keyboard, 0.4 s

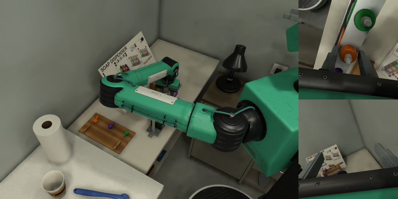R 663 605 1108, -77 7 64, 64 22 74, 110. L 99 976 916, 0 100 1, -95 0 32, 43. Base. Camera 1136, 1 74 68, 100 -1 0

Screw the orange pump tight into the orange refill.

L> f1 s1 q50
